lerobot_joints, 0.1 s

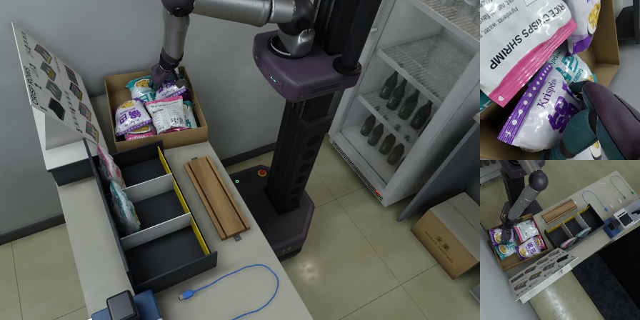R joints 9 76 -33 101 -33 -11 17, 369 -333 906, -51 -42 -75, 86 -23 -45, 96, tips 15 -10 122, 21 109 122, 4 111 122, -13 109 121, -28 106 101. Torso joints 919. Base. Camera 683 838 1896, -32 -55 -77, -90 42 8
{"j1.pos": 8.6, "j2.pos": 76.2, "j3.pos": -32.5, "j4.pos": 100.8, "j5.pos": -33.0, "j6.pos": -10.8, "j7.pos": 17.3, "grip.pos": 100, "thumb_x.pos": 14.6, "thumb_y.pos": -10.2, "thumb_z.pos": 122.1, "index_x.pos": 20.7, "index_y.pos": 109.0, "index_z.pos": 121.9, "middle_x.pos": 4.1, "middle_y.pos": 111.3, "middle_z.pos": 121.7, "ring_x.pos": -12.7, "ring_y.pos": 108.9, "ring_z.pos": 121.0, "little_x.pos": -28.2, "little_y.pos": 106.1, "little_z.pos": 101.0, "t1.pos": 919.4, "forward.pos": 0.0, "left.pos": 0.0, "turn_left.pos": 0.0}

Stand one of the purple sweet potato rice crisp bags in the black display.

{"j1.pos": 8.7, "j2.pos": 76.2, "j3.pos": -32.5, "j4.pos": 100.7, "j5.pos": -33.1, "j6.pos": -10.7, "j7.pos": 17.3, "grip.pos": 100, "thumb_x.pos": 14.6, "thumb_y.pos": -7.5, "thumb_z.pos": 122.8, "index_x.pos": 20.7, "index_y.pos": 105.0, "index_z.pos": 122.9, "middle_x.pos": 4.1, "middle_y.pos": 110.0, "middle_z.pos": 122.2, "ring_x.pos": -12.6, "ring_y.pos": 105.9, "ring_z.pos": 122.0, "little_x.pos": -28.2, "little_y.pos": 104.4, "little_z.pos": 102.6, "t1.pos": 919.4, "forward.pos": 0.0, "left.pos": 0.0, "turn_left.pos": 0.0}
